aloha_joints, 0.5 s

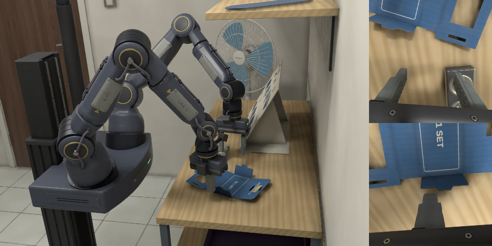R joints -20 42 -8 108 -17 33 -42, 440 -90 38, 3 10 -99, 94 -35 0, 0. L joints 8 41 19 100 -38 50 -65, 473 153 57, -2 -7 -100, -99 17 0, 70. Torso joints 496. Base. Camera 689 -1220 730, -25 89 -37, 97 25 -7
[0.145, 0.720, 0.336, 1.753, -0.669, 0.869, -1.136, 0.63, -0.347, 0.734, -0.144, 1.890, -0.295, 0.568, -0.726, 0.00, 0.496, 0.000, 0.000, 0.000]

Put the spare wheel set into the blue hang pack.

[0.221, 0.553, 0.241, 1.960, -0.708, 0.772, -1.030, 0.63, -0.346, 0.738, -0.143, 1.887, -0.295, 0.568, -0.726, 0.00, 0.496, 0.000, 0.000, 0.000]
